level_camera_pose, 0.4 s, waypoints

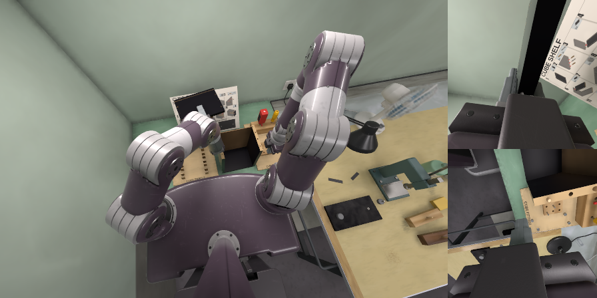R 225 732 319, 0 100 0, -18 0 98, 0. L -117 680 521, -38 0 93, 1 100 1, 20. Base. Camera 1846, 0 91 41, 100 0 0
R556683330500600500482500598000 L471670380462500593501600501020 B500500500

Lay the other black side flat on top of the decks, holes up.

R557683329500600501482499598000 L472669379462499593500600501000 B397477448
